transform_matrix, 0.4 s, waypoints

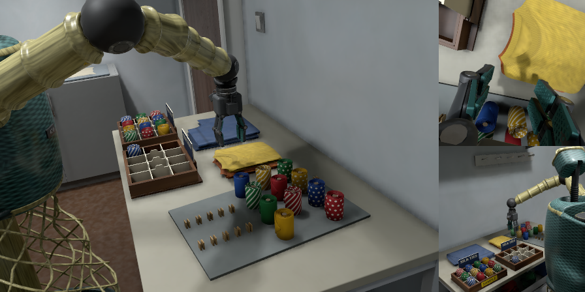R 742 53 146, 0 0 -100, 95 32 0, 62. Base. Camera 721 -1089 630, -1 91 -41, 100 -3 -9
matrix: -0.321 0.947 -0.003 0.742 0.947 0.321 -0.004 0.053 -0.003 -0.004 -1.000 0.146; gripper: 0.062
base: 0.000 0.000 0.000

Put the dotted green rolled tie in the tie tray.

matrix: -0.341 0.940 0.005 0.888 0.940 0.341 -0.010 -0.013 -0.011 0.001 -1.000 0.134
